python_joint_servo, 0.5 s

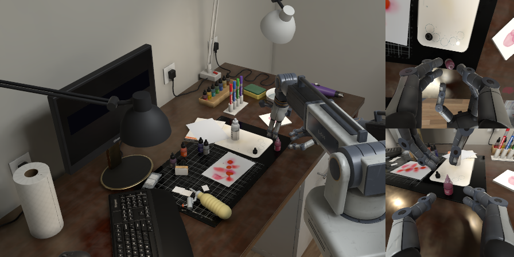R joints -10 64 143 82 -50 -16, 645 123 53, 39 84 -37, 91 -42 0, 52, tips 0 -35 145, 12 34 146, -12 34 146. L joints 1 84 145 -2 -72 143, 664 191 98, 21 4 -98, 78 -60 14, 26, tips 0 22 145, 12 -21 146, -12 -21 147. Torso joints 634. Camera -788 723 1113, 83 -12 -54, -17 -98 -4
right.servo_j([-0.174, 1.116, 0.143, 1.436, -0.872, -0.285])
right.gripper.move(0.052)
right.move_thumb(0.000, -0.035, 0.145)
right.move_index(0.012, 0.034, 0.146)
right.move_middle(-0.012, 0.034, 0.146)
left.servo_j([0.018, 1.472, 0.145, -0.042, -1.260, 2.487])
left.gripper.move(0.026)
left.move_thumb(0.000, 0.022, 0.145)
left.move_index(0.012, -0.021, 0.146)
left.move_middle(-0.012, -0.021, 0.147)
torso.move(0.634)

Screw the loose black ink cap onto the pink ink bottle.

left.servo_j([0.108, 1.462, 0.181, -0.023, -1.388, 2.731])
